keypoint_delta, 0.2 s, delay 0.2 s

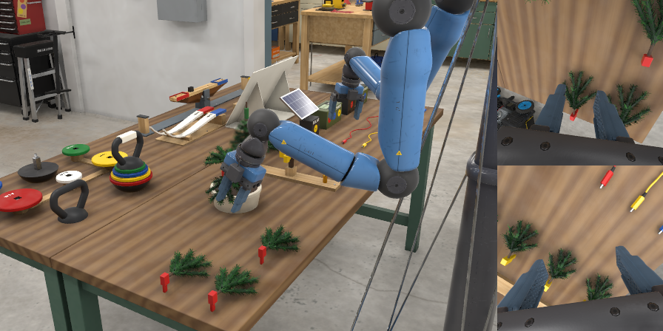R 352 602 1905, -11 99 7, 97 9 24, 94. L -56 588 1169, -38 92 10, 75 37 -55, 40. Base. Camera 763, 0 39 92, 100 1 0

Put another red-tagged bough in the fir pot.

R498500500500501500500500500 L498501500500500500500501500 B490489514
